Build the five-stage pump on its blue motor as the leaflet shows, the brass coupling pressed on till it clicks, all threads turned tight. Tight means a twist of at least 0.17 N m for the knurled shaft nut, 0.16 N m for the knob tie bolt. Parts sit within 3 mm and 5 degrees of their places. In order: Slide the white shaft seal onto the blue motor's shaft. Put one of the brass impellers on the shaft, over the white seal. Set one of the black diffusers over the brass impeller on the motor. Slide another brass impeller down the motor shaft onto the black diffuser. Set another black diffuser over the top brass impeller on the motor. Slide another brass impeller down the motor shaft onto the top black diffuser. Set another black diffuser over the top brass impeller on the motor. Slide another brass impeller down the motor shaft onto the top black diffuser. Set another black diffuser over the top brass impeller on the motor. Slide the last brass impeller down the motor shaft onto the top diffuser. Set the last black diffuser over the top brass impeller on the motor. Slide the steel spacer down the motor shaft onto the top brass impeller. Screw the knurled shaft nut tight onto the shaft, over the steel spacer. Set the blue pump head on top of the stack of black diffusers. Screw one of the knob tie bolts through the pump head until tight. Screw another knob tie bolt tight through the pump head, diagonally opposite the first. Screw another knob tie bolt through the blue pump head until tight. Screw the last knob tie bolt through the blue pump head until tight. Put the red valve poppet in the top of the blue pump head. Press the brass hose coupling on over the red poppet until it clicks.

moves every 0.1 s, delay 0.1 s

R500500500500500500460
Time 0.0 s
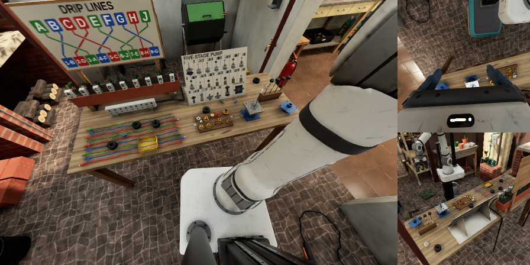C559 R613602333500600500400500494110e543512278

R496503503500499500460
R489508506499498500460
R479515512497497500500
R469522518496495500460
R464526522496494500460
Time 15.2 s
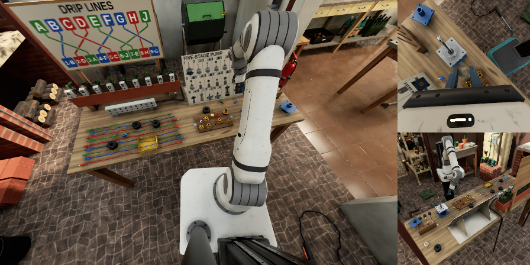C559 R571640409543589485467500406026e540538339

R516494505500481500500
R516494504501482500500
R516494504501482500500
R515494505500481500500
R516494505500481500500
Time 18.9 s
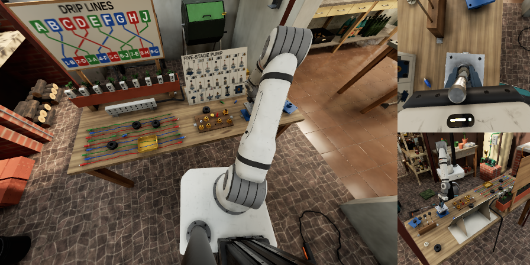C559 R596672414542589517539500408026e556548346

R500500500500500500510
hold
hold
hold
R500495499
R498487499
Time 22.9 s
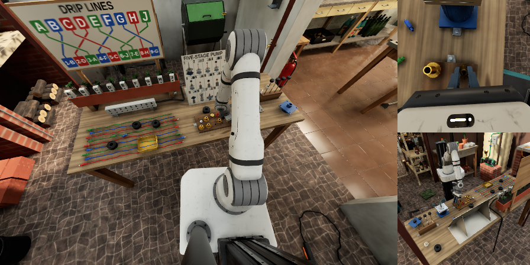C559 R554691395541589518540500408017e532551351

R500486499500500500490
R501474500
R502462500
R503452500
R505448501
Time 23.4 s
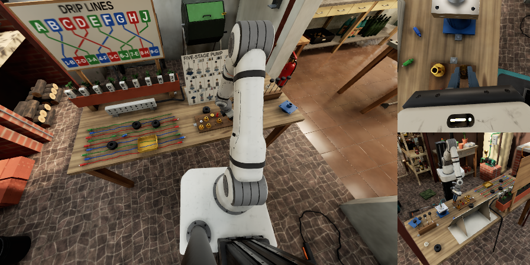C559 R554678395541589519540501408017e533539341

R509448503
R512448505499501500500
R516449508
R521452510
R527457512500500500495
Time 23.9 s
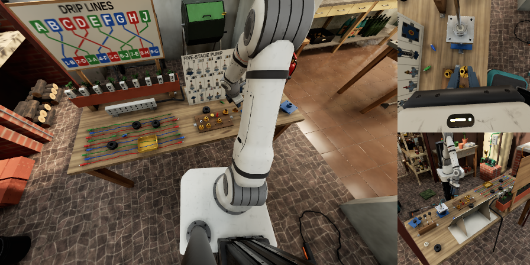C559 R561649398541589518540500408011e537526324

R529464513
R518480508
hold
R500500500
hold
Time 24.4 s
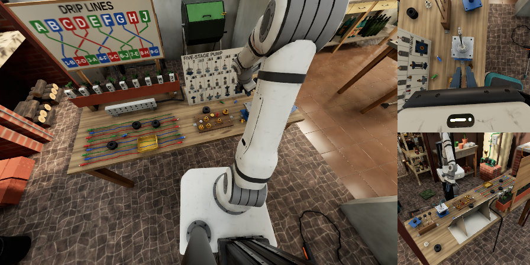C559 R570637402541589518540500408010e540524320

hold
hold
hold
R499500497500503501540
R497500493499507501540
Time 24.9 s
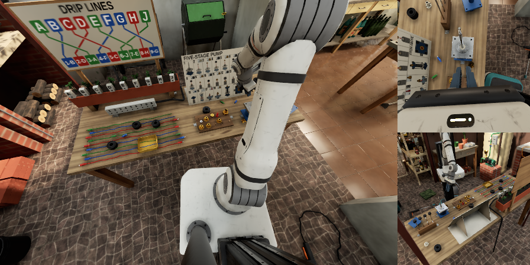C559 R570637402541589518539500408010e540524320

R495501489499512502540
R494502486499516503533
R495503484499518503500
R495504483500519503500
R495506483500519504500
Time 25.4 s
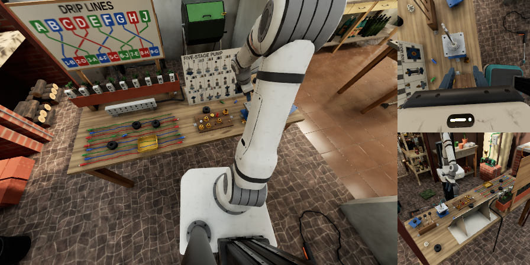C559 R567638395540591505513500401053e539524320

R496508484500519504500
R497510486500519504500
R498511486500519503500
R499511487500519503500
R500512489501519504500
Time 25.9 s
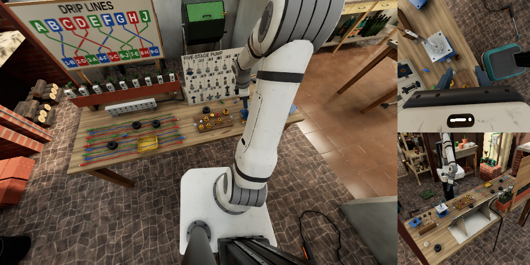C559 R566644387534594492477500403054e540526322

R501514491501519504500
R501515491501518503500
R502515493501518503500
R502514495502519503500
R503515496502519503500
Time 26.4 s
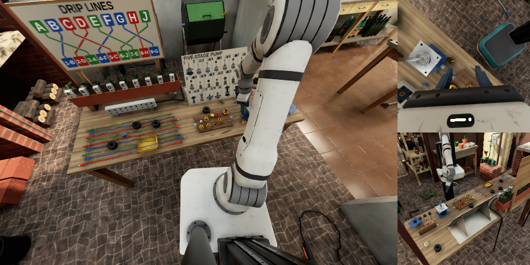C559 R566651382523596484445500417054e544529327

R503515497502519503500
R503515499503519502500
R504515500503519502500
R504515501503518502500
R505515502503518502500
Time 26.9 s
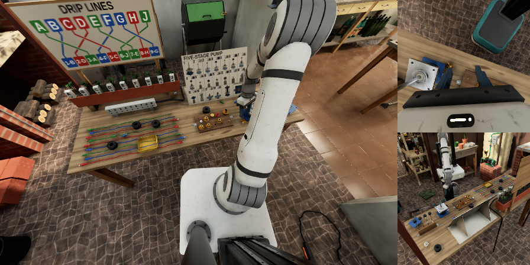C559 R568660381513598482419500442054e549533331

R505514503503519502500
R505514504503519501500
R505514505504519501500
R505514506504519501500
R505513506503519501500
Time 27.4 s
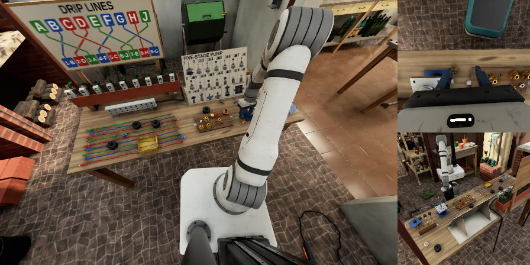C559 R571668383504599486403500474054e554537336

R505513507503518500500
R505513508504518500500
R506513509504519500500
R506512509504519500500
R506512510504519499500
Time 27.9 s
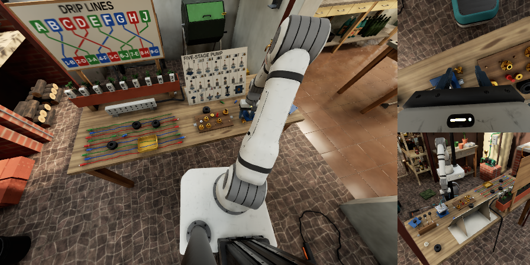C559 R574674387499600491400500506054e557541339

R506512510503519499500
R506511510503518499500
R506510510504518499500
R505509510504517499500
R504506508502513499500
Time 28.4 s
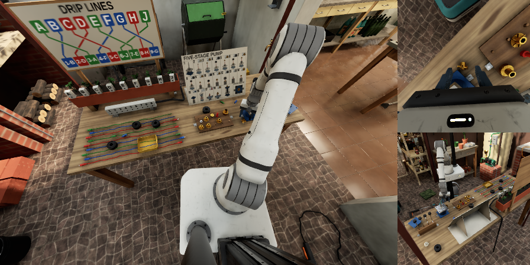C559 R577681393499600498410500544054e561547343

R503504505501508499500
R501502503501504499500
hold
R500500500
hold
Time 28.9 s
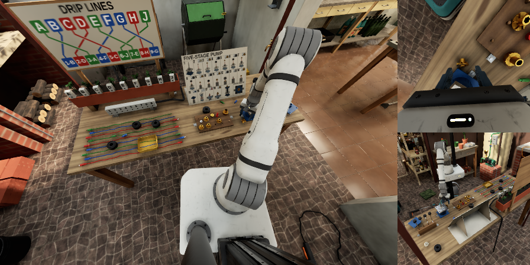C559 R578683395500600500415500553054e561548344

R501501500
R502506500
R504512500
R503515501
R502515501
R500513500
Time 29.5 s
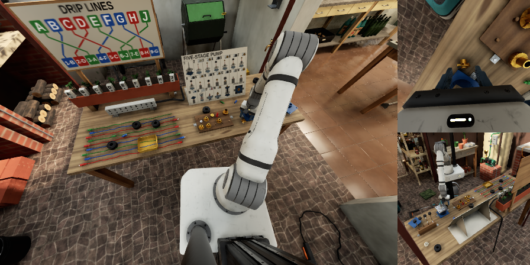C559 R579689396500600500415500553054e563552347

R500512499
R500511500
R500509500
R500505500
hold
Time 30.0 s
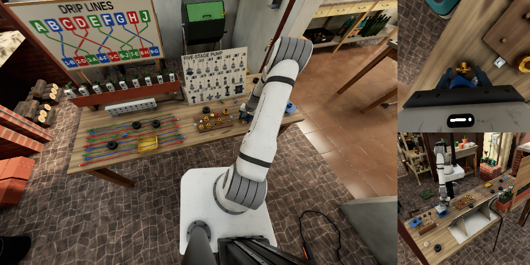C559 R579694395500600500415500553054e564556349

R500500500
hold
R500500500500500500474
hold
hold
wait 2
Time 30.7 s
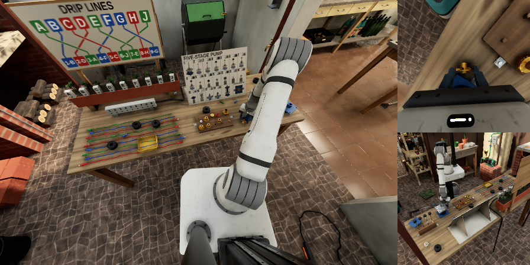C559 R579695396500600500415500553035e564556349

hold
R500498500
R500492500
R500484499500500500490
R500481496498503501500
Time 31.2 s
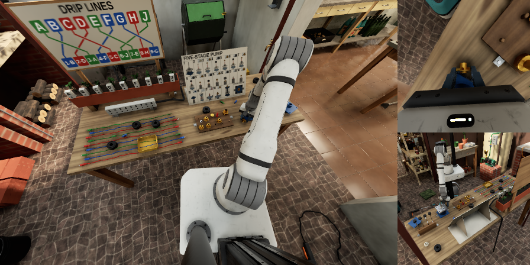C559 R579691396500600500415500553034e563553348

R500482491496506502500
R503486486495511504500
R505491482494515506500
R508493482493516507500
R510494484493516507500
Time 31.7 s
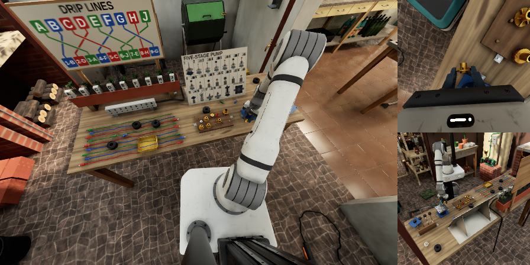C559 R582684388491599492429499570034e566549343

R513495485493517507500
R514495487494517507500
R515495490495517508500
R516496492495516509500
R517496493496516509500
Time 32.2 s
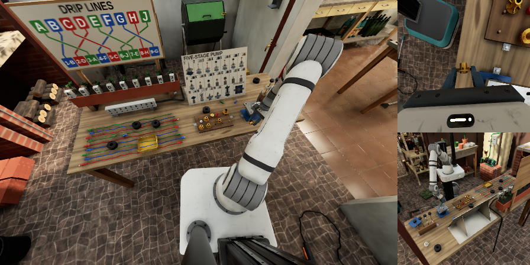C559 R590682382473595486454500589034e577552340

R517497494496517509500
R517497495497517509500
R518497496498516509500
R518497498498517509500
R518497499499517510500
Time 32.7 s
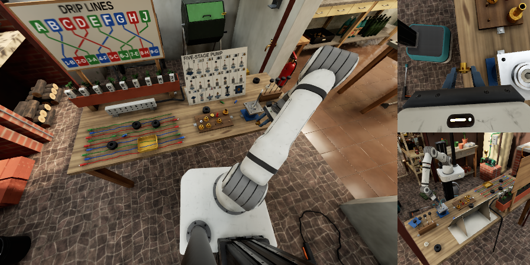C559 R599680380454588493485500599034e589557336

R518498499499516510500
R519498500500516509500
R519499502501517509500
R519498503501517510500
R519499503502517510500
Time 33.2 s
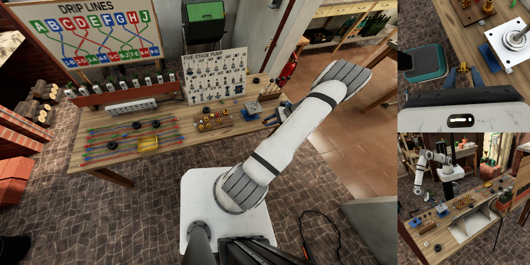C559 R609679380438578510516500599034e600564331

R520499504503517509500
R520499504503517509500
R521499505504517509500
R520500506504516508500
R520500507505516508500
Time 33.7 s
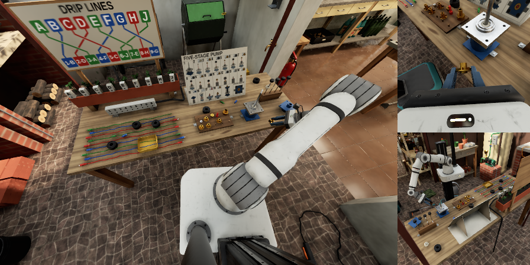C559 R620679383433566535546500589034e609571325

R520501508505517508500
R521501508506517508500
R521502509507517507500
R521502510507517507500
R521503510507517507500
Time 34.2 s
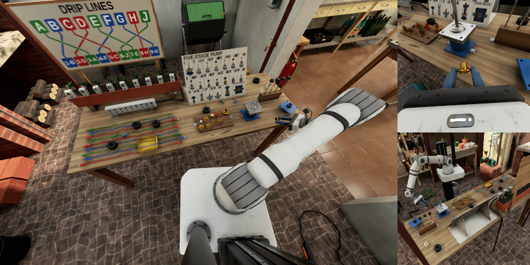C559 R631680388440551562571500570034e616578320

R521503511507517506500
R520504512508517505500
R519505514509517505500
R518507514509517505500
R517507515509517504500
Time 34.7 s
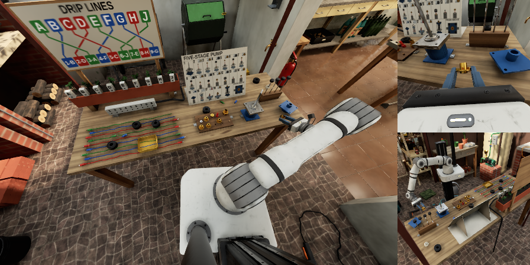C559 R642683395458534584590500544034e620586318

R514508516509517503500
R511508517509517502500
R508509516508516502500
R505509514507513502500
R502513508505508501500
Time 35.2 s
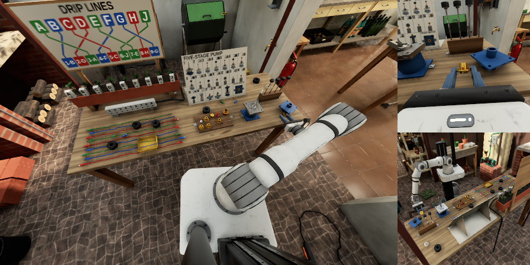C559 R648687402482520596598500519034e620593321

R501516503
R500514500
R499510500
R500505500
hold
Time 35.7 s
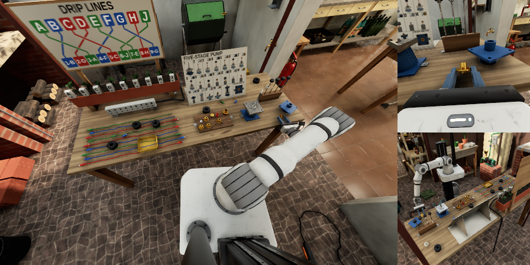C559 R648694404486517598599500514034e620601323

hold
hold
R500500500500500500520
hold
hold
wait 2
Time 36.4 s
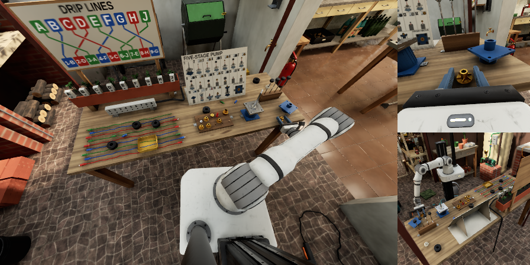C559 R648694404486517598599500514054e620601323

hold
R500498497
R500494493
R501490489
R502489487
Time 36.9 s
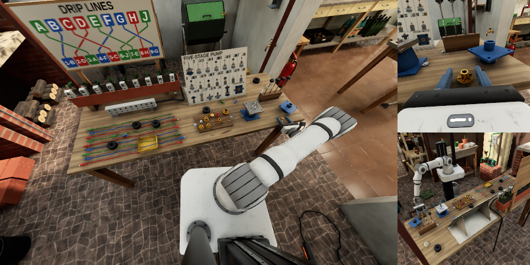C559 R648692401486517598599500514054e621598322

R502489488
R501490489
R501493493
R500497496
hold
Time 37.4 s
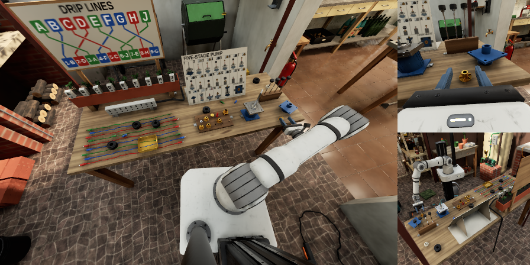C559 R649688396486517598599500514054e622593319

hold
hold
R499500501498498500478
R499500502496495499500
R498499503493491498500
R497499502490489498500
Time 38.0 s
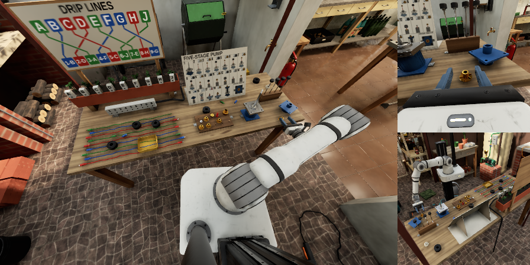C559 R649688397483520597598500517049e622593318

R497498502489487498500
R498499502489486497500
R498499502489486496500
R498498502489486495500
R498498502490486494500
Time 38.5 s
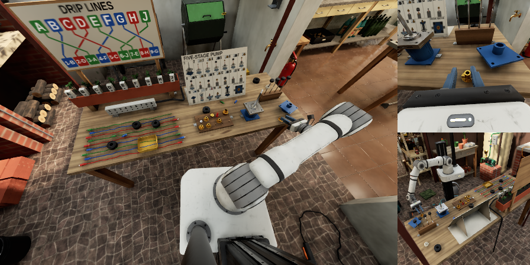C559 R647687398461541582590500543032e620590320

R498499502490486494500
R498499501490486494500
R499498501490486493500
R500498501491486493500
R500498501491487492500
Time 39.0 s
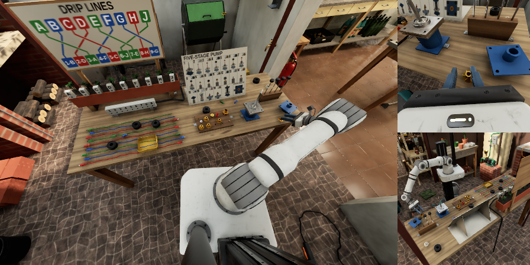C559 R647686399448560561576500565032e617591324

R500498501492487492500
R500497501492486492500
R500498501492486491500
R501498501493486490500
R501497501494486490500
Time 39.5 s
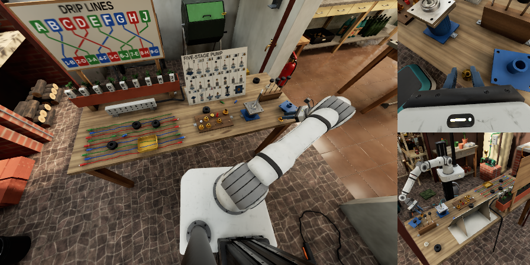C559 R647685400447576537557500582032e614592330

R502498501494486490500
R501498502495487491500
R501497502496488491500
R501497501497491493500
R501498500498494495500
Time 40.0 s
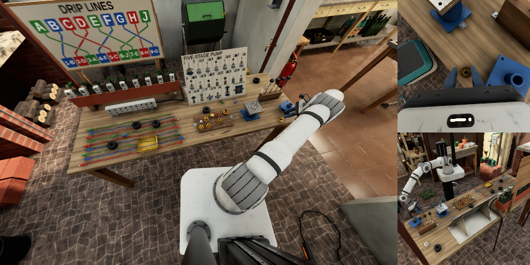C559 R648684400454587518537500593032e611593334

R501500500
hold
hold
hold
R500500500500503500500
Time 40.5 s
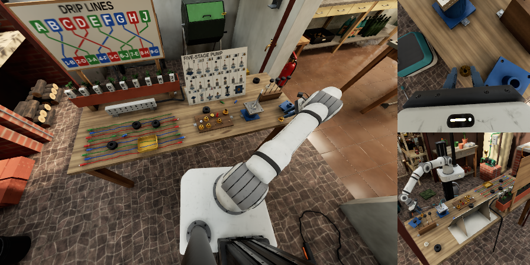C559 R648684400457589515532500595032e610593335

R500501500500506500500
R500501500500508500500
R500501501500510500500
R500501502500511500500
R500502501500511500500
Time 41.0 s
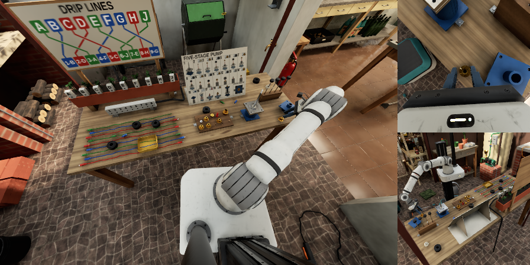C559 R648684401460589521547500588032e609588334

R500503501500510500500
R500504501500510500500
R500512501500507500500
R500520500500503500500
R501520500
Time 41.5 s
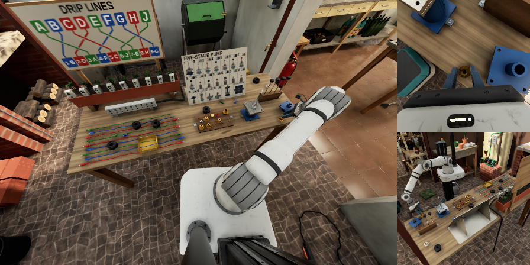C559 R648690402463589526559501581032e610588334

R501514500
R500507500
hold
hold
hold
R500500499500500500479
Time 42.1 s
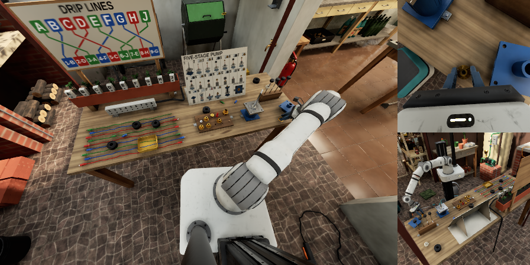C559 R648694402463589527559500581032e610591334

hold
hold
hold
hold
hold
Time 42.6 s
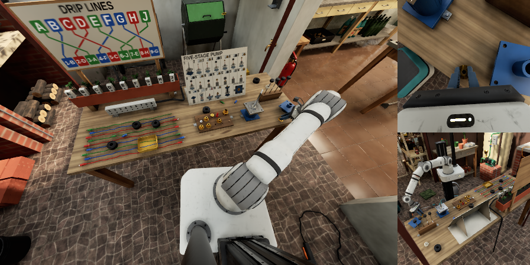C559 R648694401463589527559500581017e610591334

R499496500
R499489500500499500500
R499485500500494500490
R499484499500488500500
R498485499500484500500
R497485498500482500500
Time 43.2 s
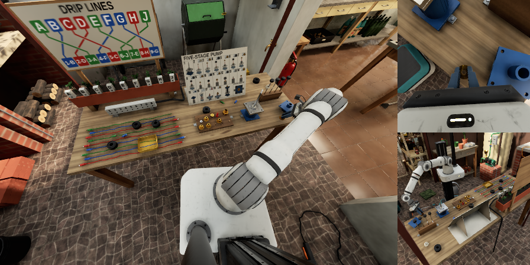C559 R648688401460589522548500587017e610590335

R496485498500482500500
R495484499500482500500
R495484499500481500500
R495485499500481500500
R494486499500481501500
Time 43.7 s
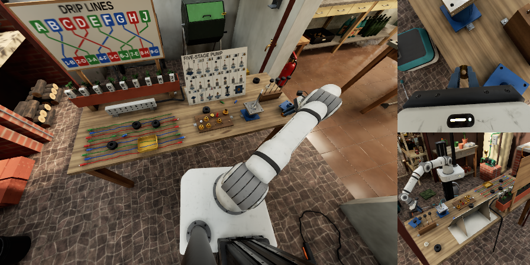C559 R645679400455589507515500599017e608592337

R494485499500481501500
R494485499500481500500
R494485499500482500500
R493486499500482500500
R493486499500481500500
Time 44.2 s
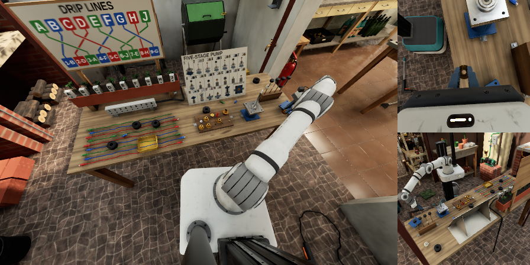C559 R642671400455589491480500598017e605594341

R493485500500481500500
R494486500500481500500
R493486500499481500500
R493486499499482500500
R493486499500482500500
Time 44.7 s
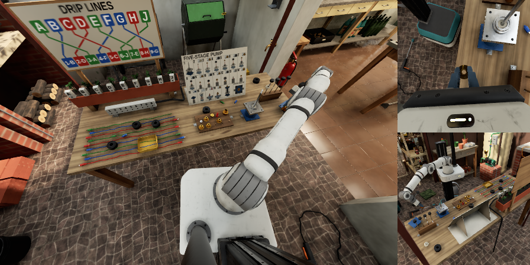C559 R638664400462589476447500585017e600594345

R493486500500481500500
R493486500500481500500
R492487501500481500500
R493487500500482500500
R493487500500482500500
